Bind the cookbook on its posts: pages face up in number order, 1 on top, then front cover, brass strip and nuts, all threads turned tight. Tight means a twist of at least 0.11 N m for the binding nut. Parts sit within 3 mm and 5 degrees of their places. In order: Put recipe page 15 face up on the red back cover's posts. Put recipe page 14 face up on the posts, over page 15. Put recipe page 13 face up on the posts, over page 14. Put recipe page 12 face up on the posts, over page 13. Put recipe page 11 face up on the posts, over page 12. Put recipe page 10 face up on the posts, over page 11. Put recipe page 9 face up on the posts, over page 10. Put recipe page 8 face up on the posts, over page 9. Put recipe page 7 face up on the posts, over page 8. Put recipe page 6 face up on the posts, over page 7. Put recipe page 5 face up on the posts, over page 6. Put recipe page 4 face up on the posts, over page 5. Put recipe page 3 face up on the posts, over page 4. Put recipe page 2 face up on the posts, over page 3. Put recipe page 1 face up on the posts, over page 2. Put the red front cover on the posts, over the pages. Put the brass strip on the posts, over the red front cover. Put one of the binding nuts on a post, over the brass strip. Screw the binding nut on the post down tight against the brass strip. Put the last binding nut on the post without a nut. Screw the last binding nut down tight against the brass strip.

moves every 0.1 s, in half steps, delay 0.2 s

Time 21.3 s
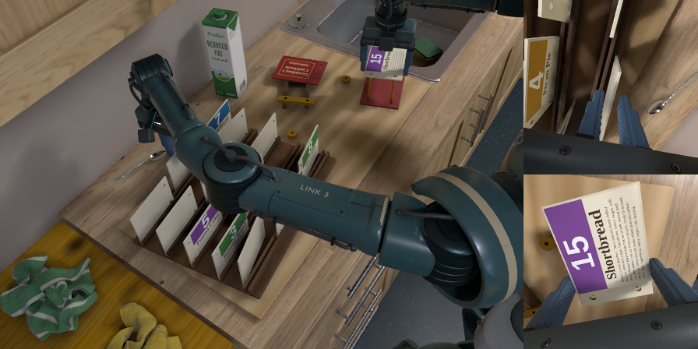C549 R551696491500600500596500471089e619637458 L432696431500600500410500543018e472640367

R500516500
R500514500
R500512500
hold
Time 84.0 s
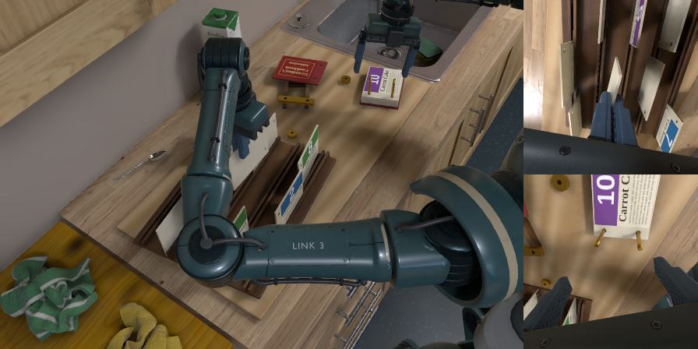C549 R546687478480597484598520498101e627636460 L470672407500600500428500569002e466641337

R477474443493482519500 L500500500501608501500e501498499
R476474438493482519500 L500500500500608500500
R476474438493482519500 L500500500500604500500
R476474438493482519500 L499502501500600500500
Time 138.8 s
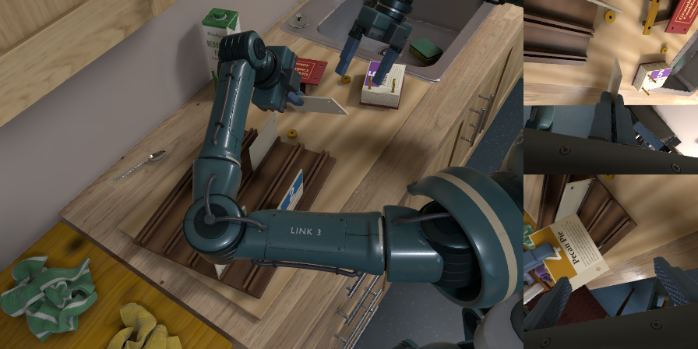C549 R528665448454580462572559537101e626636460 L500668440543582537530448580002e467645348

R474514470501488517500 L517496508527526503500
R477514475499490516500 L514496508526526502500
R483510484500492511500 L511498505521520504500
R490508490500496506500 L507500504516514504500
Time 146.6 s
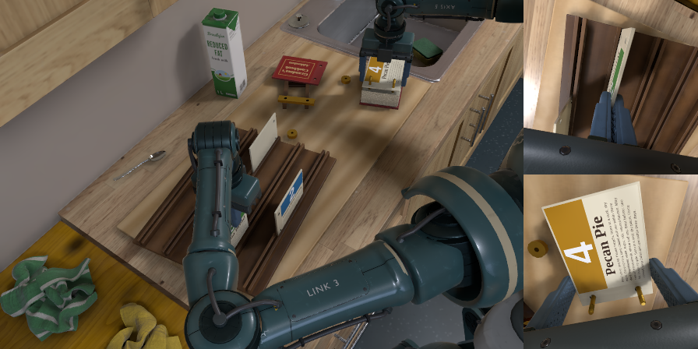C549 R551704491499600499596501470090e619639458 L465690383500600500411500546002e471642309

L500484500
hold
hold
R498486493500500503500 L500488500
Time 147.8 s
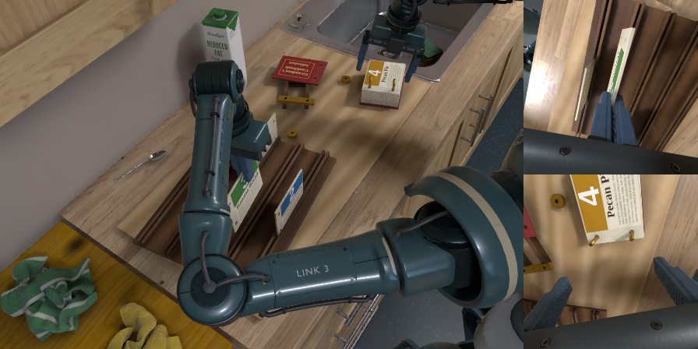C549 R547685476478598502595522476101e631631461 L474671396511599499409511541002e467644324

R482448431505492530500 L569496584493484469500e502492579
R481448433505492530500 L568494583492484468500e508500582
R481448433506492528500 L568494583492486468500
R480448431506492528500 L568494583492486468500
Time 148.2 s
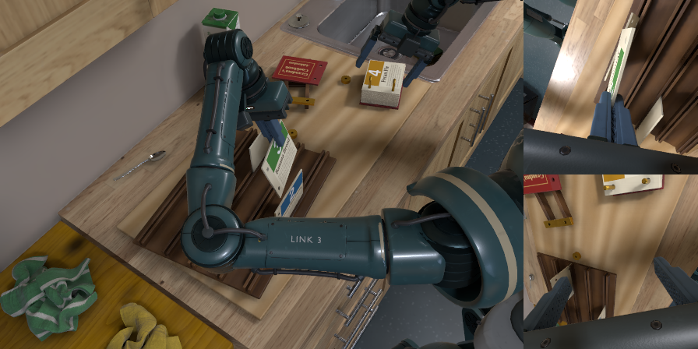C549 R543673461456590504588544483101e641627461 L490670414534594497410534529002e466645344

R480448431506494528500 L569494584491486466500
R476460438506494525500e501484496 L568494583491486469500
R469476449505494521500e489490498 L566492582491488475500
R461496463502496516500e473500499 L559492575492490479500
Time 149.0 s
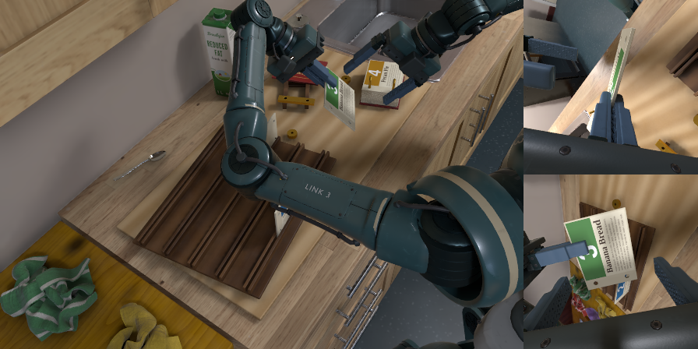C549 R528664438430571506571571494101e638624461 L518668449570572494429570507002e480649381

R484516502
R492508500 L500500500
hold
R501500501
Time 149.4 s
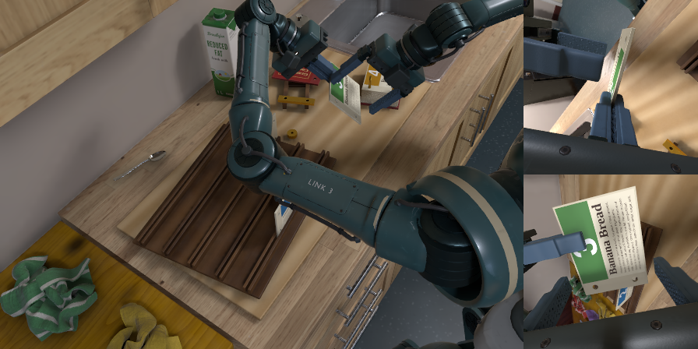C549 R524668439429570505570571494101e635627461 L519667451570571494429571506002e480649382

hold
hold
hold
R492508500
R486516500
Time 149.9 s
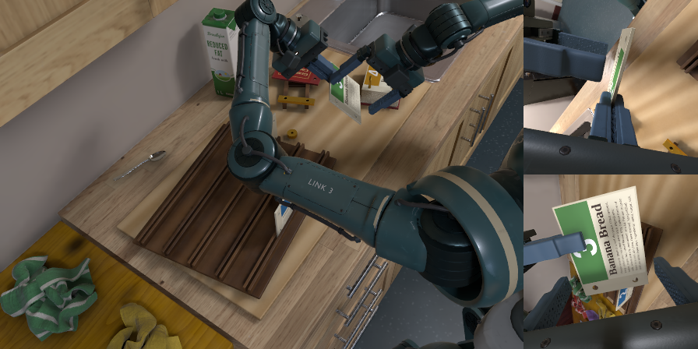C549 R524668439429570505570571494101e634627461 L519667451570571494429571506002e481649382

R484518499501500501500
R486516500500500503483
R492510500
R496504502
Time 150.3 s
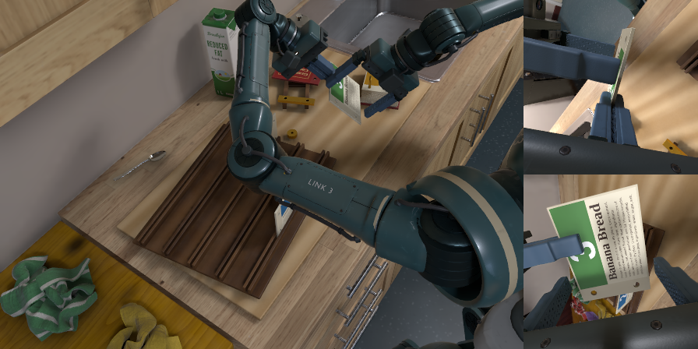C549 R522671439429570506570572495101e632629460 L519667451570571494429571506002e481649382

hold
hold
R500502500500502500493
R500502500500502500504
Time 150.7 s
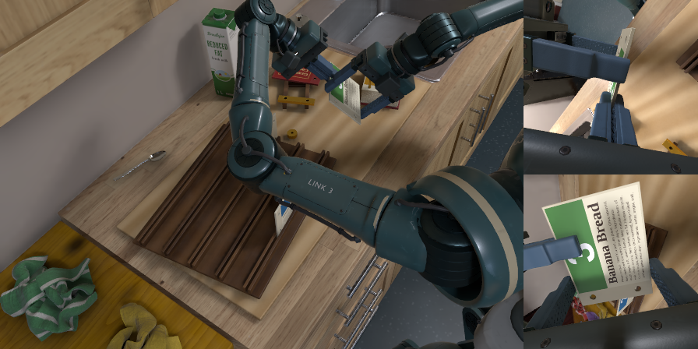C549 R521672439428569506569572494089e631629460 L519667451570571494429570506002e480649382

R500500500500500500500
hold
hold
L500498500499500499511
hold
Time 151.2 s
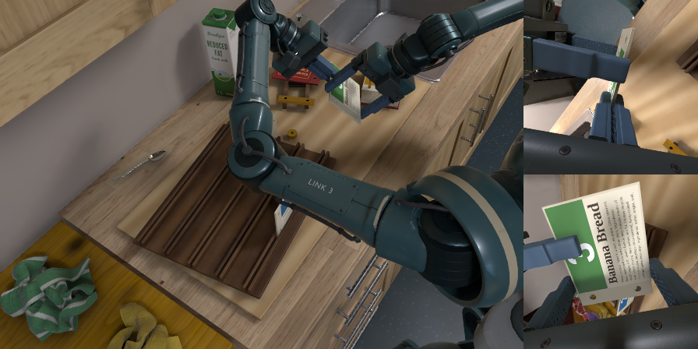C549 R521672439428569506569572494089e631629460 L519667451570571494429570506002e481649382

hold
R500500500
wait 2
L492492500500500500511
R501500501 L480480501
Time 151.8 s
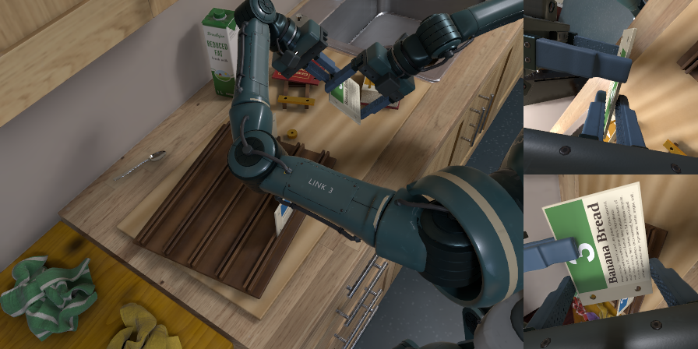C549 R521672439428569506569572494089e631630460 L519667451571571494430571506013e481649382

R506502508498500496500 L463464504
R510506518498502490500 L451452503501500501500
R520512538497504483500 L452458496504502507500
R531518554494506475500e507498501 L461478486506504514500e493470490
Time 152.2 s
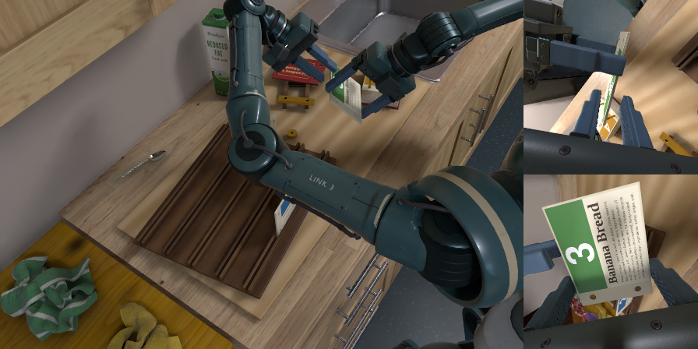C549 R522672441431572506572570493089e632629461 L511660451570571494430571506024e482644384

R542524569492506471500e513496501 L469506468509508522500e472476463
R545526578492506468500 L477530448511512529500e461490442
R546524582492508468500 L479546428511514532500e455504422
R546524582493508469500 L478554416512514534500e456514415
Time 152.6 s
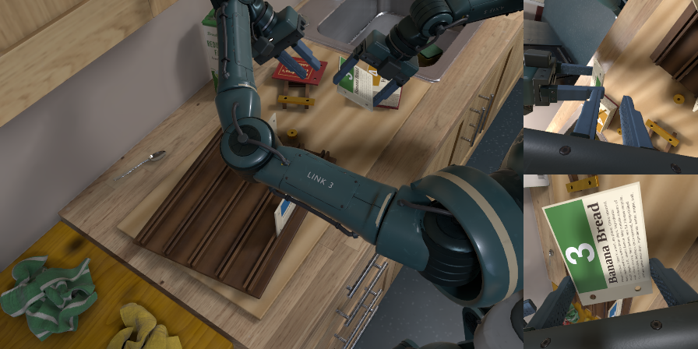C549 R530677456448585504584552486089e634629461 L504660445558581495420558515024e477639376

R548526583495508468500 L476558409511516535500e460518408
R548528581495508468500 L476558409509516534500e470514409
R548528581495510468500 L476558412508516532500
R548536581496510466500 L478562410507516534500
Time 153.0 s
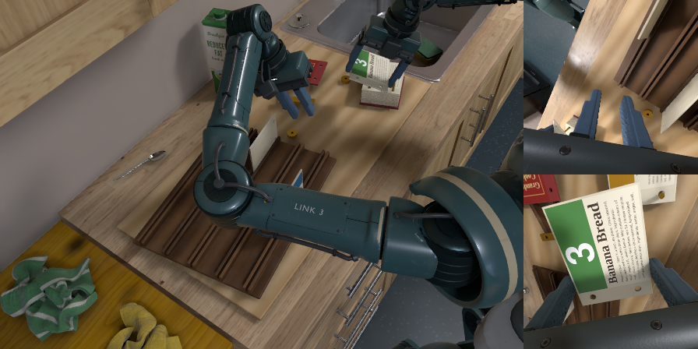C549 R539682472467594503592533480089e633629461 L500671428537593497411536528024e470642361

R540536574498508468500 L478558421505518535500
R536534561498508473500 L480550437505518532500
R527524544499506480500 L486534457502514527500
R515510528501504487500 L491518475501510520500
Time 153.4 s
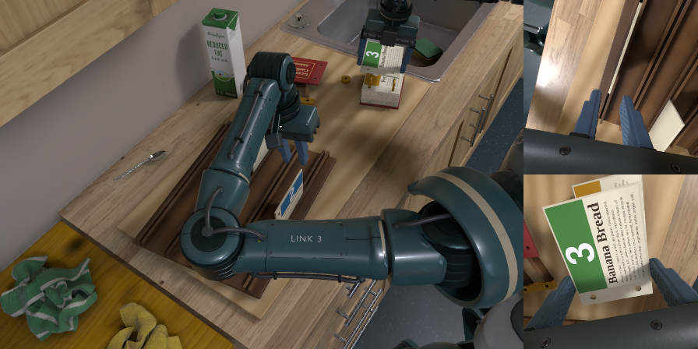C549 R550691490493600500596507472089e622633458 L494685408509600500410508542024e466645339

R506502511 L497508489
hold
R500500500500500500500 L500500500500500500500
hold
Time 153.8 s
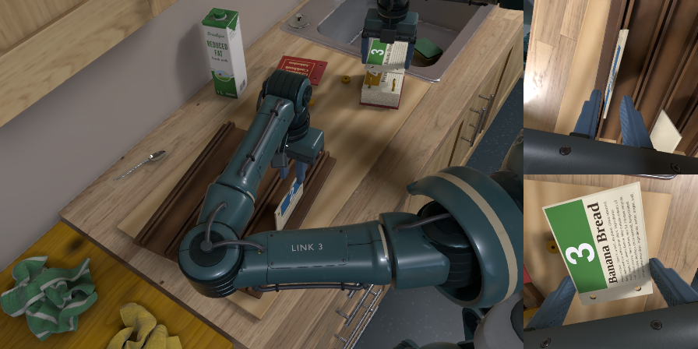C549 R552692494499600501595501470089e619633457 L493687404500600500411500546024e466645336

hold
R497506494 L500512500500500500494
R495514490 L500526500
R495516490499498501500 L500536500
R495514490 L500540500
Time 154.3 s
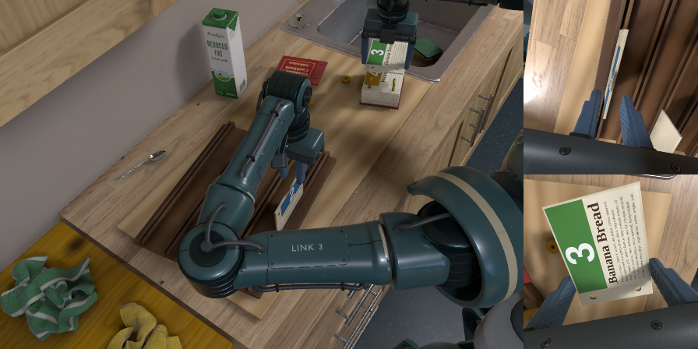C549 R552692493499600501595501470089e619634457 L493688405500600500411500546021e466645336

R498512493 L500532500
R500514497 L500518500500500500482
R500516500 L500510500
R499516501
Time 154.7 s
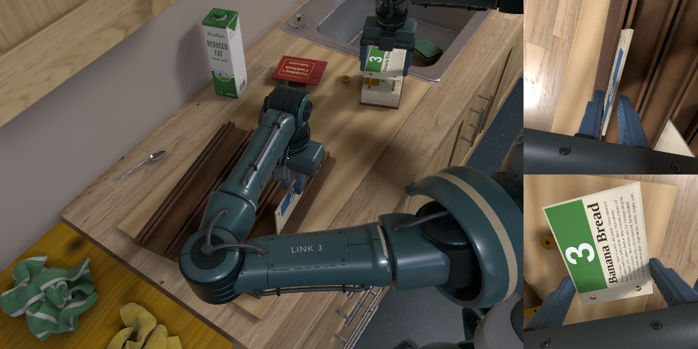C549 R551696491498600500596501471089e619635458 L493696404500600500411500546018e466647335

R500514500 L500502500
R500512500
hold
hold
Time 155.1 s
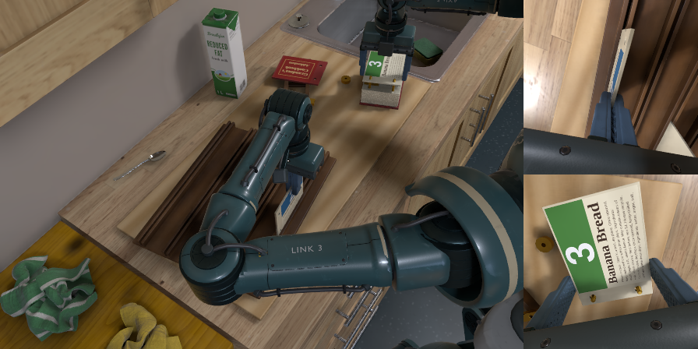C549 R551699491498600500596501471089e619637458 L493697404500600500411500546002e466648335

R500502500
R501496499
hold
R500500500
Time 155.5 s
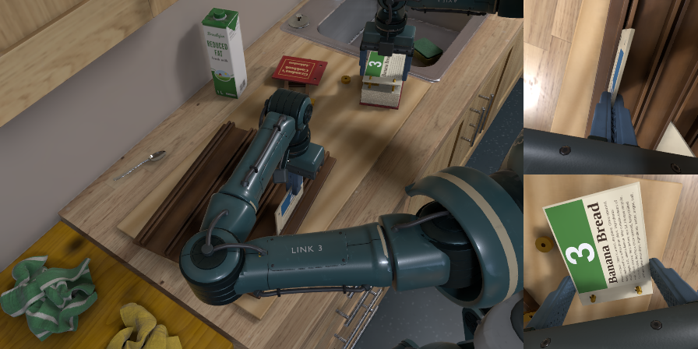C549 R551699491498600500596501471089e619637458 L493697404500600500411500546002e466648335

R499506501
R499510501
hold
hold
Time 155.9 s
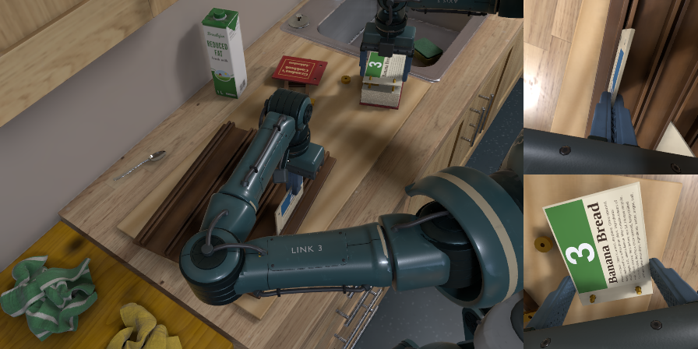C549 R551699491498600500596501471089e619637458 L493697404500600500411500546002e466648335

hold
R500508500 L500492500
R500516500 L500476500
R501520501 L500454500
R501518501501500501512 L500442500
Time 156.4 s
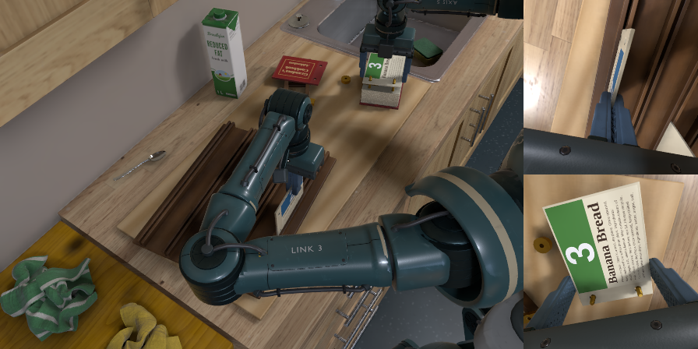C549 R551700491498600500596502471089e619638458 L493697404500600500411500546002e466647335

R501512499 L500450500
L500468500
L500484500
hold
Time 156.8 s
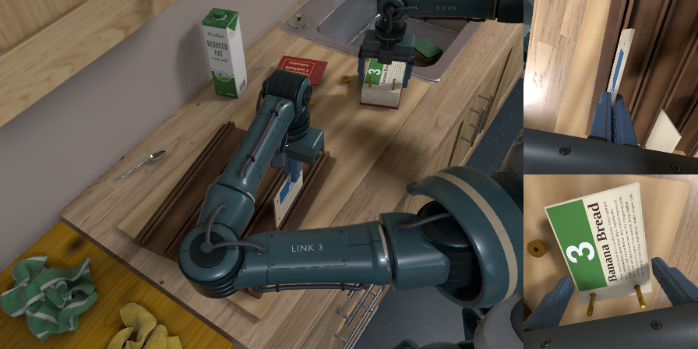C549 R551704491498600500596502471100e620639458 L493686404500600500411500546002e466645336

hold
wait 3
R500484492500500503500 L507488510498498496500
R499462483502498510500 L516474521498496490500e499488527
R502436469502494518500 L532458539499492483500
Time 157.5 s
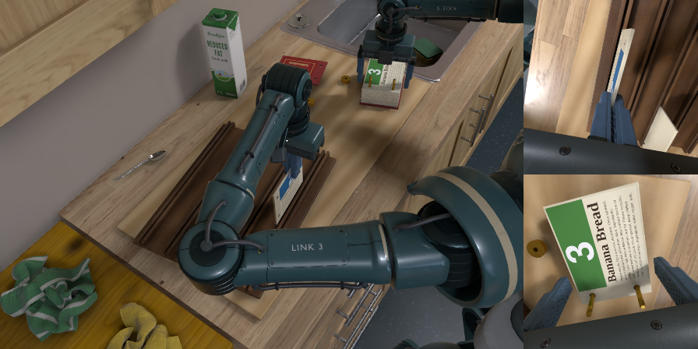C549 R551704491498600500596502471101e621639459 L493684405500600500411500546002e466644338

R504418452502492527500 L547448555498488476500
R507418438504492531500 L559458569495486470500
R505428431505492532500 L563474579493484469500
R505430425504490534500e582472500 L565484583493484469500
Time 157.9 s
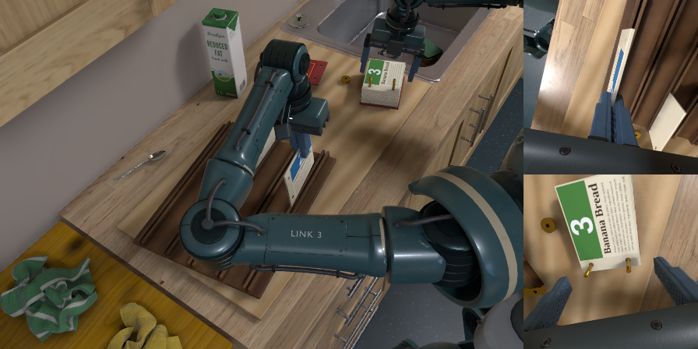C549 R552691484485599502596515475101e632632461 L500676413513599499410512541002e466642347

R506434426504490534500 L565488580493484469500
R506434426507492534500 L566490582493484469500
R505436428507492534500 L566490582492486468500e535508574
R502438431505492532500 L565490580492486468500e537508568
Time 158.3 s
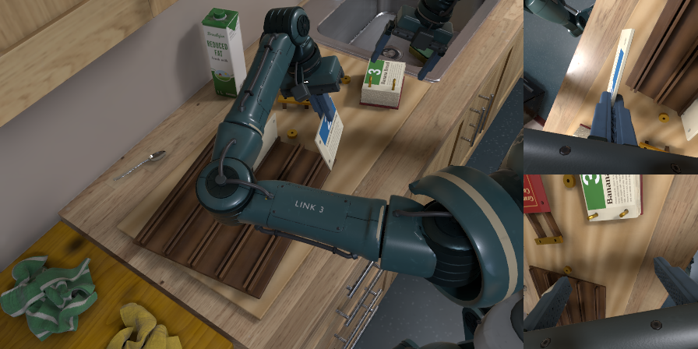C549 R553674466457590504589543483101e654626461 L516671433539592496412538527002e473644370

R498448435507492531500 L562490580491486469500e543510568
R481472447506494528500 L557488573489486471500e544508564
R468498464505494521500 L550488564489488473500
R458520480503496514500 L534492546492492479500
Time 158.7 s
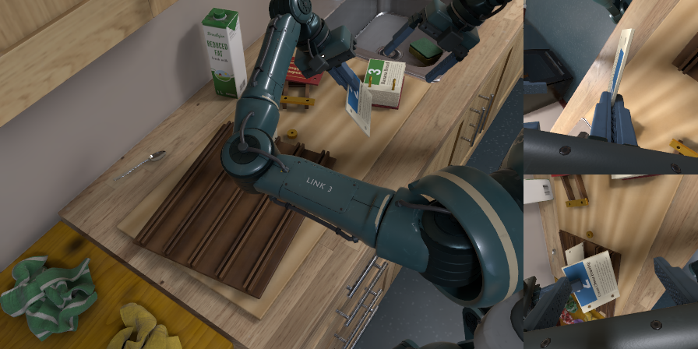C549 R553661451436577506576564491101e662625460 L530669450560580494421560514002e482646385

R456534494 L519496526495496487500
R466532498 L509498511
R479520502
R490512502
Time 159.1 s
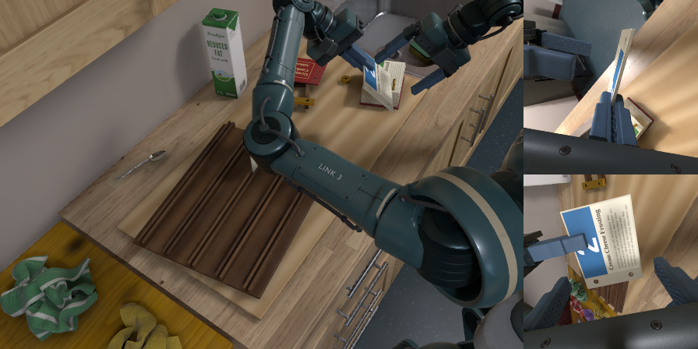C549 R545665447430571506570571494101e657628461 L537667459570571494429570506002e487647391

R497504500
hold
hold
R493506502
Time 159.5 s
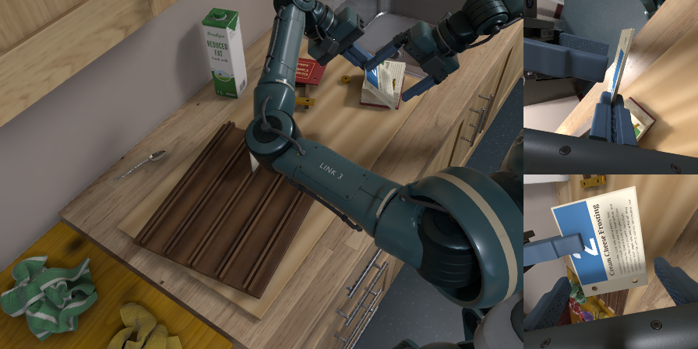C549 R542668447430571506570571494101e654629462 L537667459570571494429571506002e488647391

R487514502
R484518502
R486516500501500501483
R492510500
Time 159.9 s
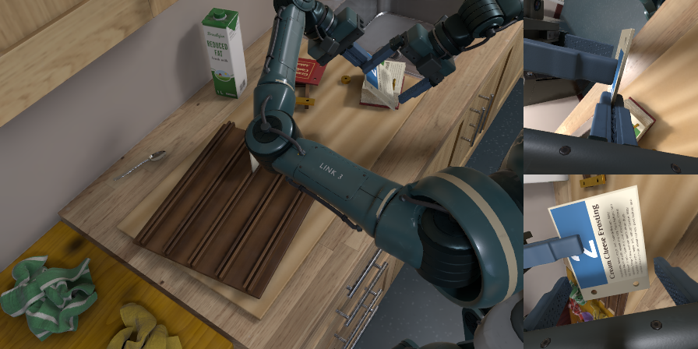C549 R541670447430571506570571494101e653630462 L537667459570571494429571506002e488647391

hold
R499502501 L500500500
hold
R500500500500502500493
R500500500500502500504
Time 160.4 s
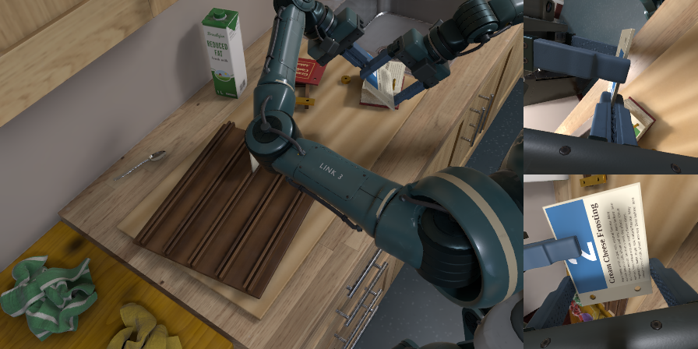C549 R539672447429570506570571495089e651631462 L537667459570571494429570506002e488647391

hold
L500500500500498500511
hold
L500500500
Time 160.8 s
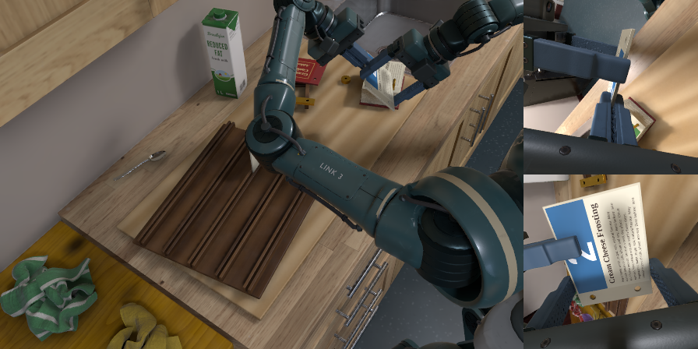C549 R539672447429570507570571494089e651631462 L537667459570571494429570506007e488647391

R500500500
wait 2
L490490502500500500511
R501500501499500499500 L479480502
R503504508497500494500 L465462502
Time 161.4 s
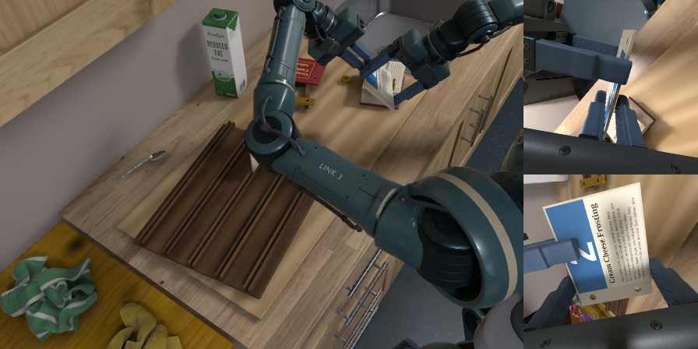C549 R539672447429570507570571494089e651631462 L536667459570571494429570506016e487646391

R505508518497502486500 L451452503
R511514532495506476500 L446458502503502506500
R514520549492508471500 L446476496505506513500
R519526567491506466500e474488498 L446506485509510522500
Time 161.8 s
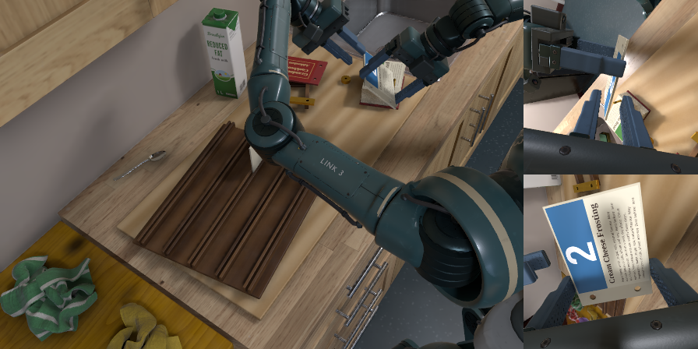C549 R540673452437577506577563490089e649629462 L526658460569572495428569507024e488641391

R522530581492506465500 L440530476512512531500
R522530587493508466500 L425544468512514534500e466496460
R524532591493510466500 L414554463512514534500e460500449
R525536593495510465500 L410558459511514535500
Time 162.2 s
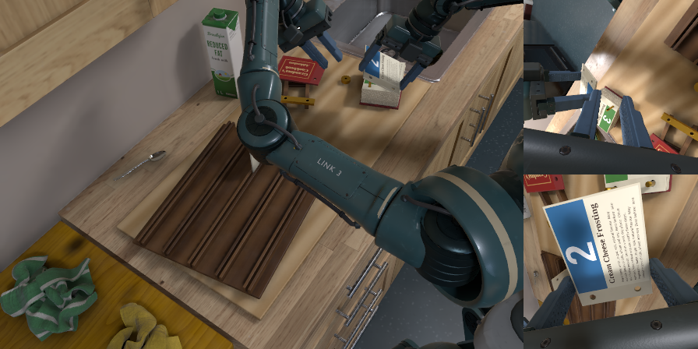C549 R545680469459591504589541482089e642628462 L512663455552585495417552519024e483638386

R524540588496508466500 L408560457509516534500
R521542574496508466500 L407560459508516532500
R517538557498510468500 L411560460507516534500
R514526541498508473500 L420558463505518535500
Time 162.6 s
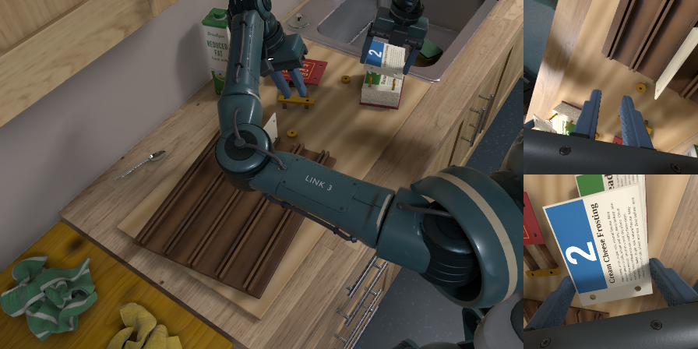C549 R550687486481598501595519476089e633630461 L495674447532595498410531531024e477640377

R508510524501506482500 L434550471505516532500e482506461
R505504513501504490500 L454532482504512528500e488498472
L471518490502510521500
L487506496502506510500
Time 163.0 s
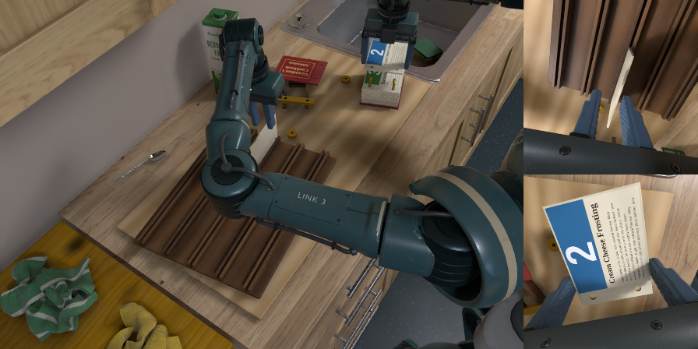C549 R552692493499600501596501471089e619633458 L478686439507600499410507543024e472643367

R500500500
hold
hold
R498506496 L500512500500500500494
R498512490 L500528500
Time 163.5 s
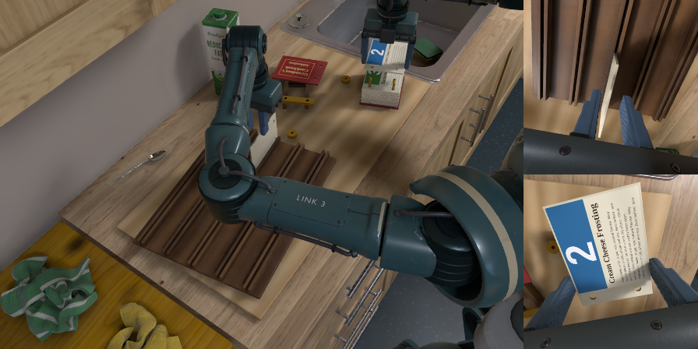C549 R552692494499600501596501471089e618633457 L476687438500600500411500546024e471642364

R497514489500498500500 L500540500
R497514489 L500544500
R498514493 L500536500
R499514499 L500522500500498500482
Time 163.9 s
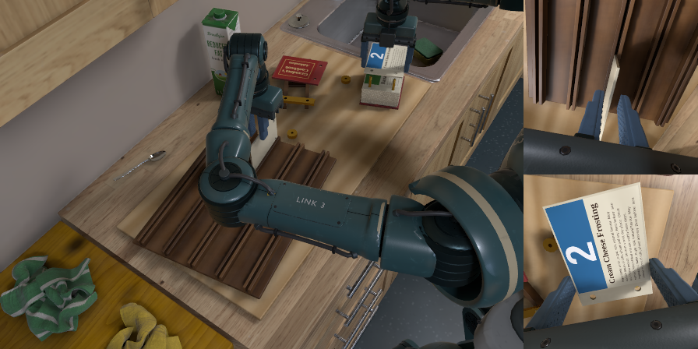C549 R552694492499600501596501471089e619634458 L476694439500600500411500547018e471646364

R500516500 L500512500
R500516500
R500514500
R500512500
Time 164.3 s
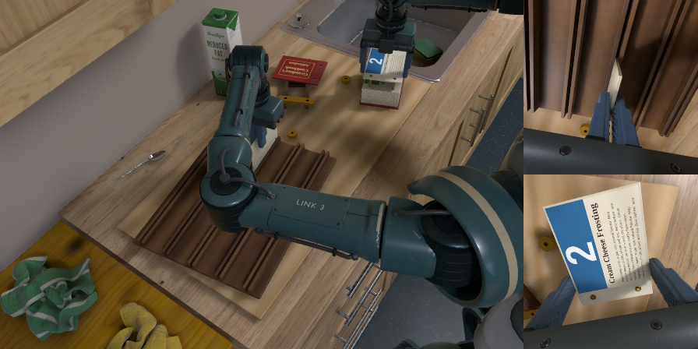C549 R551698491499600501596501471089e619636458 L476698438500600500411500546003e471647364

hold
hold
R499500499
R499496499501500499500
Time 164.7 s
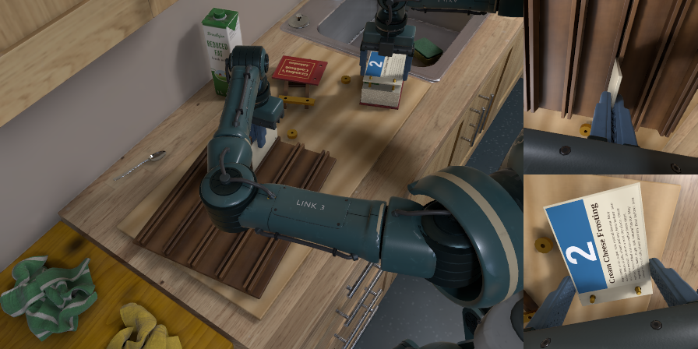C549 R551699491499600500596501471089e619636458 L476698438500600500411500546002e471647364

hold
L500502500
R500506500
R499510501
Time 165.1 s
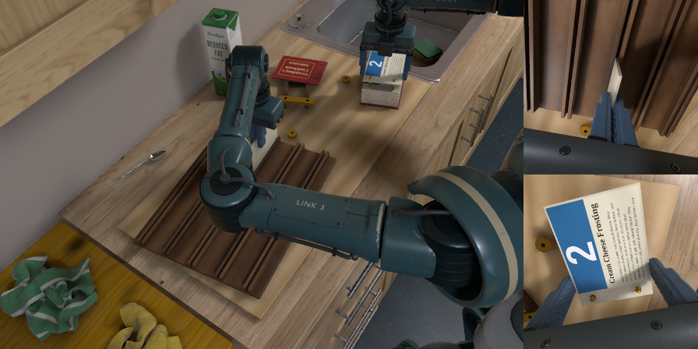C549 R551698491500600501596500471089e619636458 L476698438500600500411500546002e471647364

hold
R499502499
hold
hold
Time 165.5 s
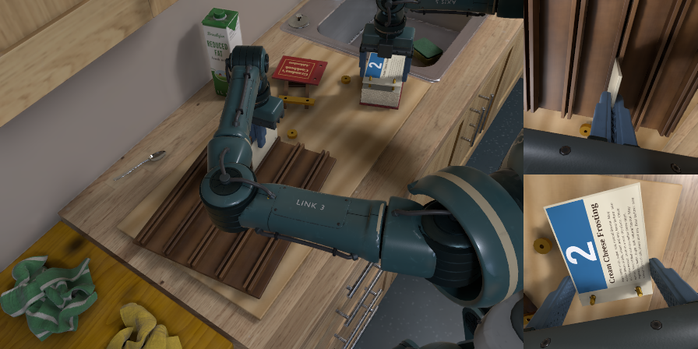C549 R551700491500600501596500471089e618637458 L476698438500600500411500546002e471647364

R500506503501500501500 L500490500
R501514501 L500476500
R500516500 L500454500
R500512500501500499512 L500442500
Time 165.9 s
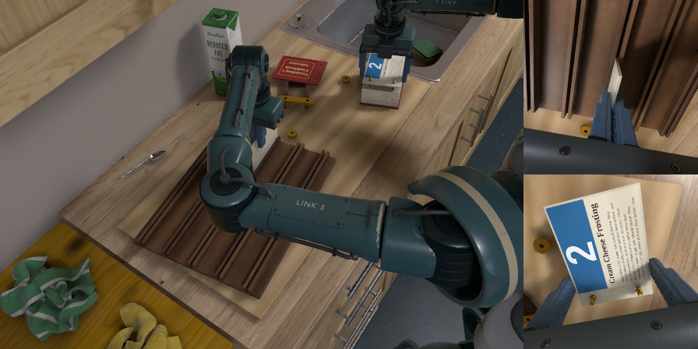C549 R551700491499600501596501471089e619637458 L476697438500600500411500546002e471647364

R500508500 L500448500
L500468500
R500502500 L500484500
hold
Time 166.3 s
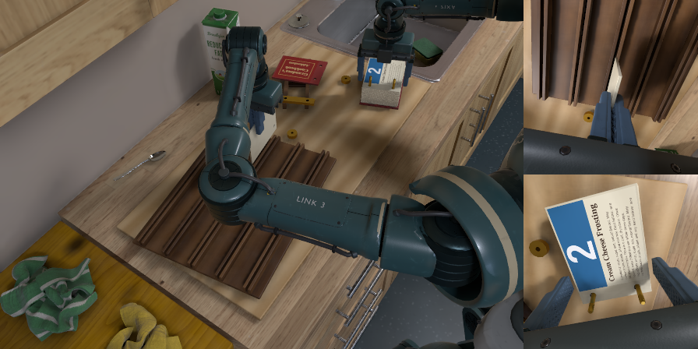C549 R551703491500600502596501471101e619638458 L476686438500600500411500546002e471642364

hold
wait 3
R500496497499498501500 L500492500
R500488497499496504500 L500480500
R498478493497494509500 L501464501e503478506
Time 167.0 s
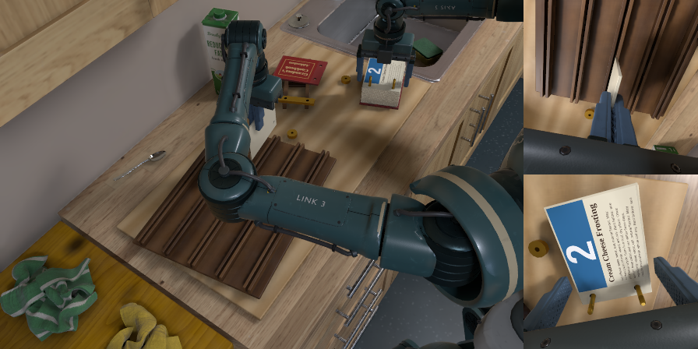C549 R551703491500600502596501471101e619638458 L476685438500600500411500546002e471642365

R498470487495490511500 L501454501
R499464483495486511500 L500460500
R499462480495486514500e536478509 L500474500500508500500
R499468475495486514500 L500488500500536500500
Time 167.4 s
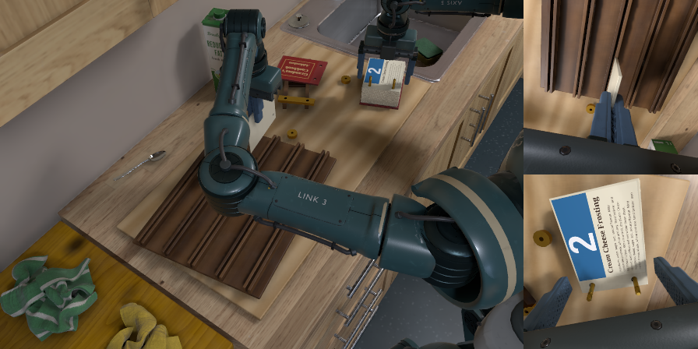C549 R551699489494600499597506476101e623637459 L476678439500600500411500546002e471639365

R501472473495486514500 L500496500500570500500
R500478467495486514500 L499502499499592501500
R502478463495486514500 L500500500499602501500
R503476459495486514500 L500500500500606500500
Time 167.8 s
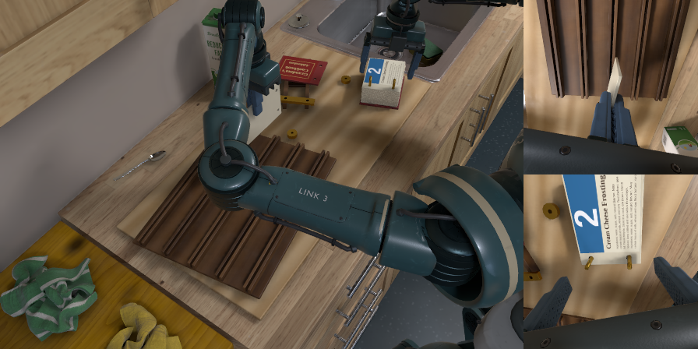C549 R551692484484599495598515487101e630634461 L476674439500600500427500568002e471637366

R502474458496486516500 L500500500500608500500
R500472453496486516500 L500500500501608501500e498498496
R501472452496486516500 L500500500501606501500
R503470450496486516500 L499500499500600500500
